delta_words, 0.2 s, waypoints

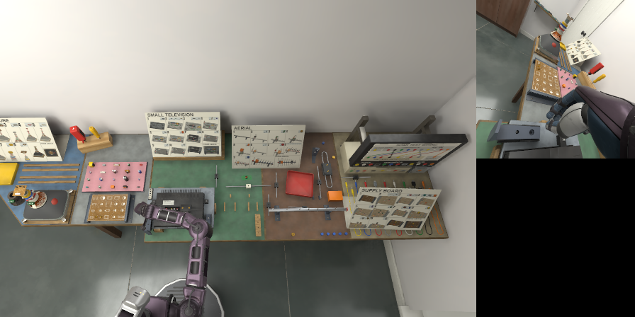R -470 1536 415, 1 100 -1, -87 1 49, 2, tips 13 31 104, 20 46 106, 6 46 106, -9 34 52, -18 33 47. Base. Camera 2472, 1 90 43, 100 -1 0

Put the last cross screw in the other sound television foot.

R right 4 up 1 tipaway 0 close 2t500503499i499498498m500499499r500500500l500500501 B500501501
